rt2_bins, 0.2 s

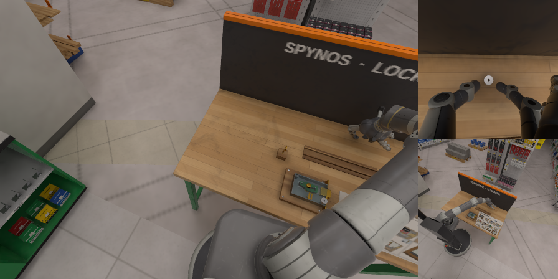R 764 -392 903, 40 -10 -91, -15 -99 5, 33, tips 0 -29 176, 30 124 157, 0 27 178, -30 125 157. Base. Head 17 58. Camera 7 177 1736, 51 16 -84, 29 -96 0

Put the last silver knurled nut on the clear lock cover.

0 129 127 124 128 128 128 199 128 128 128 128 128 128 128 128 128 128 128 128 128 128 128 128 128
